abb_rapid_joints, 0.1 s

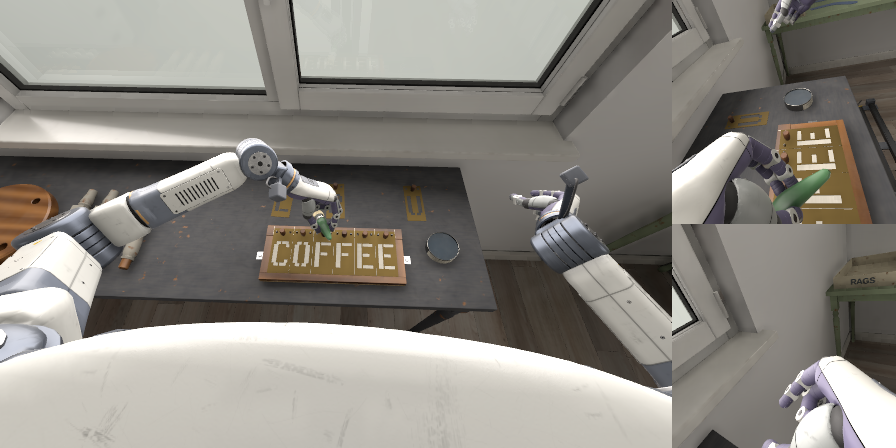R joints -14 55 -4 128 -4 -70 133, 498 -400 957, 74 20 -64, 26 -96 0, 21, tips 15 22 124, 15 72 125, 6 43 74, -10 40 66, -22 39 60. L joints 45 41 -63 105 85 -61 -10, 425 54 890, -35 -14 -92, -41 91 2, 15, tips 15 -31 125, 24 -60 126, 6 -61 125, -10 -43 56, -22 -42 51. Torso joints 745. Base. Head 4 60. Camera 116 5 1440, 50 4 -87, 7 -100 0
T_ROB_R: MoveAbsJ [-14.4,54.6,-4.3,128.2,-3.5,-69.7,132.7], vmax, fine, tool0;
T_ROB_R: g_MoveTo 21.0;
T_ROB_R: Set_thumb [14.8,21.6,124.5];
T_ROB_R: Set_index [15.3,72.1,125.3];
T_ROB_R: Set_middle [6.4,43.1,74.4];
T_ROB_R: Set_ring [-9.7,40.3,66.3];
T_ROB_R: Set_little [-21.7,39.2,59.6];
T_ROB_L: MoveAbsJ [44.7,41.0,-62.7,104.8,85.0,-61.1,-9.8], vmax, fine, tool0;
T_ROB_L: g_MoveTo 14.8;
T_ROB_L: Set_thumb [15.2,-30.8,124.5];
T_ROB_L: Set_index [24.2,-59.8,125.6];
T_ROB_L: Set_middle [6.4,-61.3,125.0];
T_ROB_L: Set_ring [-10.0,-43.1,55.8];
T_ROB_L: Set_little [-21.7,-41.7,51.3];
Set_torso [745.4];
Set_base [0.0,0.0,0.0];
Set_head [4.1,60.1];

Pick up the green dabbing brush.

T_ROB_R: MoveAbsJ [-14.5,54.6,-4.3,128.3,-3.5,-69.6,132.8], vmax, fine, tool0;
T_ROB_R: g_MoveTo 20.7;
T_ROB_R: Set_thumb [14.9,21.1,124.4];
T_ROB_R: Set_index [14.9,72.6,125.3];
T_ROB_R: Set_middle [6.4,43.2,74.6];
T_ROB_R: Set_ring [-9.7,40.3,66.4];
T_ROB_R: Set_little [-21.3,39.1,58.9];
T_ROB_L: MoveAbsJ [44.0,36.2,-62.8,103.4,81.5,-58.3,1.6], vmax, fine, tool0;
T_ROB_L: g_MoveTo 0.4;
T_ROB_L: Set_thumb [18.5,-51.8,117.5];
T_ROB_L: Set_index [22.1,-48.9,121.6];
T_ROB_L: Set_middle [5.9,-52.7,121.2];
T_ROB_L: Set_ring [-10.2,-43.4,55.5];
T_ROB_L: Set_little [-21.2,-41.2,51.8];
Set_base [0.0,0.1,0.0];
